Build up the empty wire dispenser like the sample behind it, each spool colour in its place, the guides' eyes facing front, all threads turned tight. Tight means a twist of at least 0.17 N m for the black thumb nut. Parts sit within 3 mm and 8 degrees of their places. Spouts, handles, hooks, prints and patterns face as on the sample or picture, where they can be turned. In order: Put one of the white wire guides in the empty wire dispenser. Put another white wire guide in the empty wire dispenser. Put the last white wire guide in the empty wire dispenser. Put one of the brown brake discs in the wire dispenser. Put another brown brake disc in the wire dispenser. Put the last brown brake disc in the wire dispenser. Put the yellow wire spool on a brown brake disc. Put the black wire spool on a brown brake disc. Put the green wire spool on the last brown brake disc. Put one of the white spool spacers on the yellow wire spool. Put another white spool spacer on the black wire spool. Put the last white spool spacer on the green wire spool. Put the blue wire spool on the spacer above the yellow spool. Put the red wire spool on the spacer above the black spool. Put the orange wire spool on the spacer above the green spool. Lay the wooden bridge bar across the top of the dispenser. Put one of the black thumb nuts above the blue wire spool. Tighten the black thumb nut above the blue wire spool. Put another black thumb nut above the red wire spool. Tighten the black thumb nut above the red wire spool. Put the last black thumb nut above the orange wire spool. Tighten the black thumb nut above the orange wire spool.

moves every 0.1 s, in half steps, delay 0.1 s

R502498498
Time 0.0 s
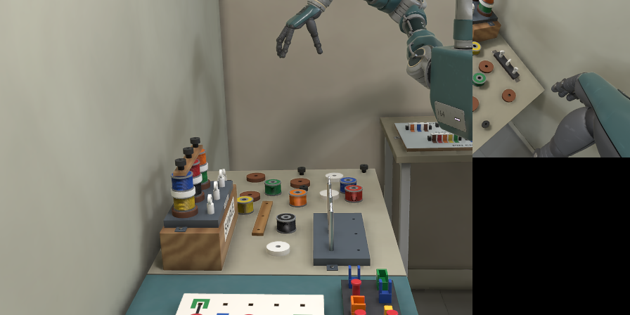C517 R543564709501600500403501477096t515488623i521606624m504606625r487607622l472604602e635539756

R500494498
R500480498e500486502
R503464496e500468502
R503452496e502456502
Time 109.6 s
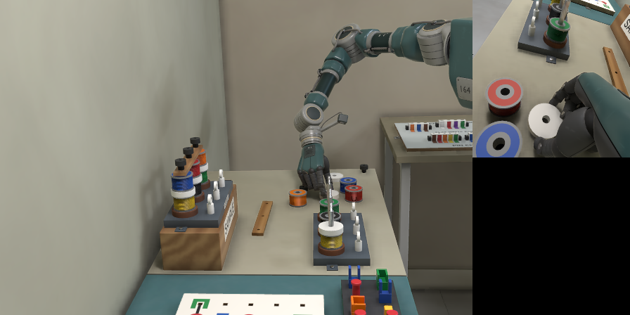C517 R553652645531594487463500407031t515514624i515577626m506543574r490541566l479539559e585562729

R503496497t501506499i501493499m500500498r500500499l500500499
R503484497t501511499i501489498m500500497r500500497l500500497
R502466494t501513498i501487497m500500497l501500497
R501446487t501514498i501486497m500500497r500500497
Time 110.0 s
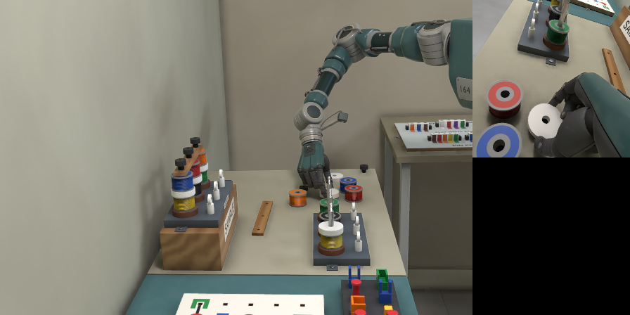C517 R553650645531594487463500407030t515514624i515575625m506543572r490541564l479539557e586562729

R501434477t501515498m500500497r500500497l501501498
R498424456500502500500i502487498m500500497l501500498
R494420438m500500497r500500497l500500498
R492426422500502500500m500500497r500500497l500500498e463496479
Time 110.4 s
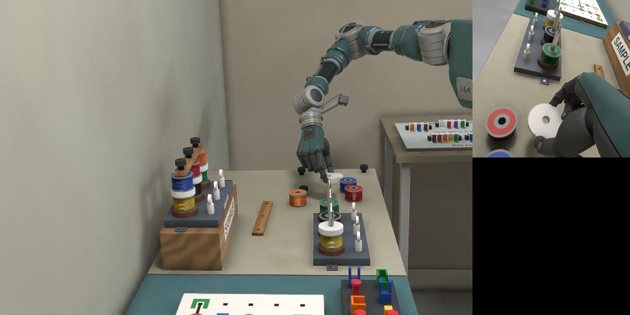C517 R553636638531594487462500408029t515515624i515575625m506544569r490540561l479539555e587560730

R491434413500504500500e450494468
R490442406m500500497r500501497l500501498e441494458
R491450402498504499500e437496447
R490456399498504499500e434496438
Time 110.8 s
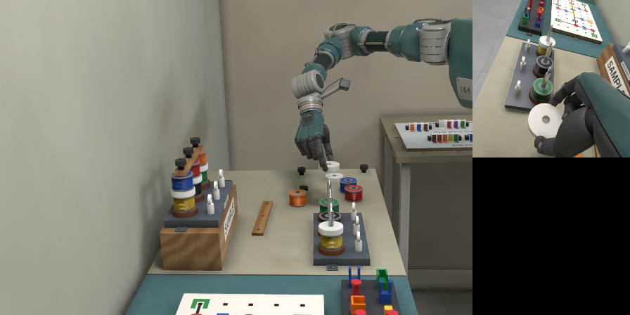C517 R550623620531594487460500408029t515515624i515575625m507544565r490541558l479540552e577559723

R491460398500504500500m500501498r500501499l500501499e434494431
R489464397500504500500e437492426
R489468395499504502500e441488421
R489478397499504502500r499501499e446488419
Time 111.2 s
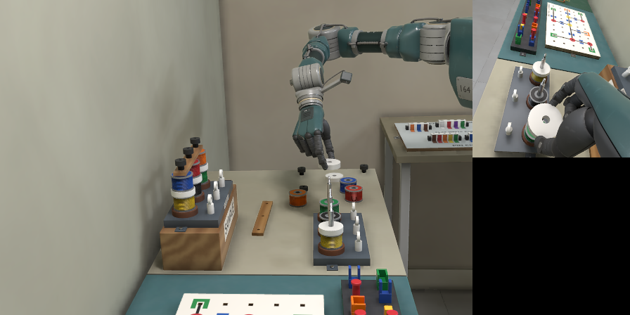C517 R547615598531594486458500409029t515515624i515575625m507545563r490542557l478541551e562557708

R491488402499504502500e453492417
R493506420498504499500
R494520438
R497528464499502502500
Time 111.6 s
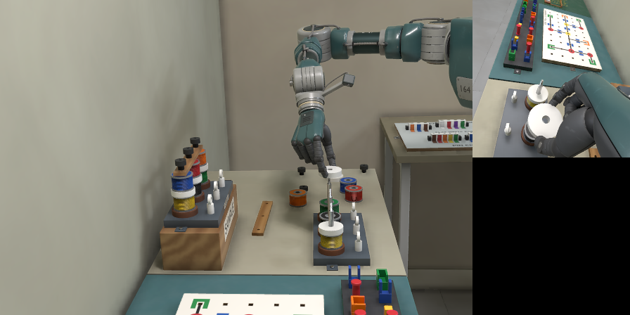C517 R544614579531594485455500410029t515515624i515575625m507545563r490543556l478541551e552556690

R501526486
R503516497
hold
hold
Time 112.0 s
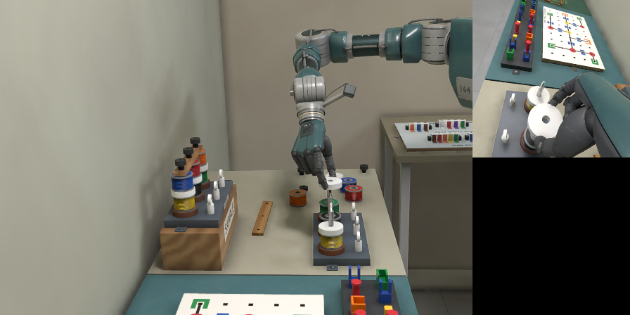C517 R544619576530594484455499411029t515515624i515575625m507545563r490543556l478541551e550558685

hold
R501506498501500498500
R501514498501500496500
R503520499
R503522499
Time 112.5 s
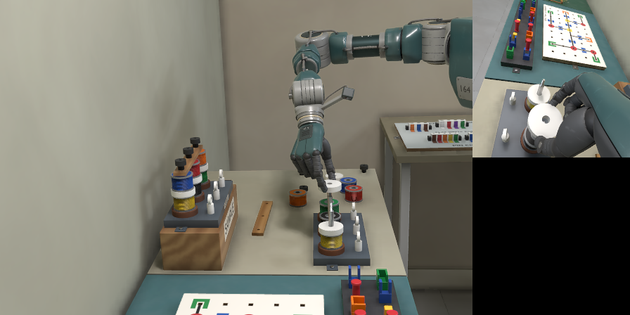C517 R544621575532594485455501411029t515515624i515575625m507545563r490543556l478541551e550559685

R503524499
R503526499
R503530499e498510493
R503534499t502514499i501487498l500501500e498510493
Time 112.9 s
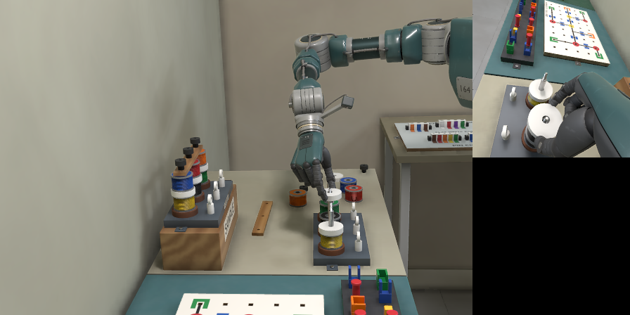C517 R544626575532594485455501411030t515515624i516575625m507545563r490543556l478541551e550562684

R503540499
R503542499
R503538499
R503526499
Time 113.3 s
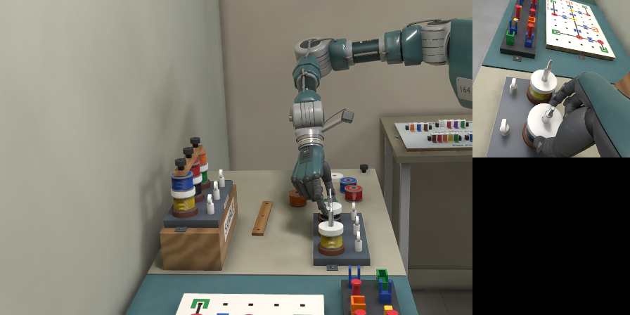C517 R544635575532594485455501411030t515514625i515574625m507545563r489543556l478542551e550565683

R503512499
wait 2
Rt501511499i501491499
R503500499t500504500i500497500
Rt500499500i500501500
Rt500499500i500501500
